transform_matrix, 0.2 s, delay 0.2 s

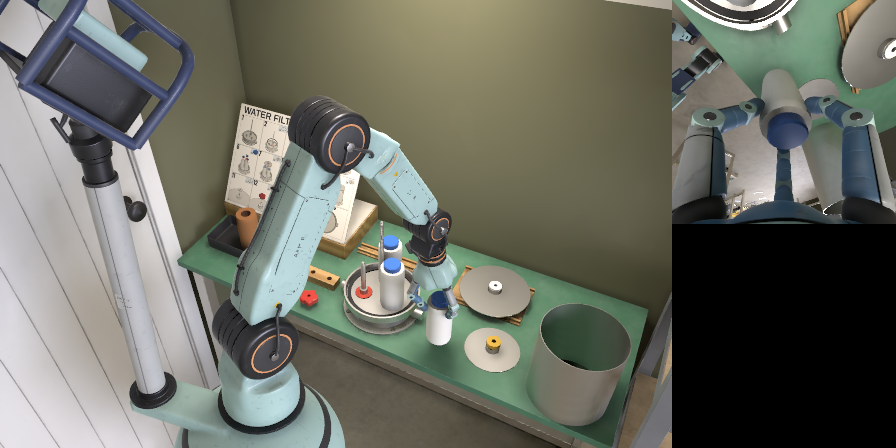R 323 -266 156, 5 -15 -99, 32 -94 16, 52, tips 0 -33 146, 30 17 146, -30 17 146. Base. Camera -605 -400 1203, 70 28 -65, 33 -94 -5
matrix: 0.947 0.316 0.053 0.323 0.320 -0.935 -0.152 -0.266 0.002 0.161 -0.987 0.156; gripper: 0.052; thumb: 0.000 -0.033 0.146; index: 0.030 0.017 0.146; middle: -0.030 0.017 0.146
base: 0.000 0.000 0.000

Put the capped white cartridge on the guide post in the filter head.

matrix: 0.947 0.316 0.051 0.286 0.320 -0.935 -0.151 -0.199 0.000 0.160 -0.987 0.230; gripper: 0.038; thumb: 0.000 -0.017 0.141; index: 0.010 0.006 0.138; middle: -0.010 0.006 0.138
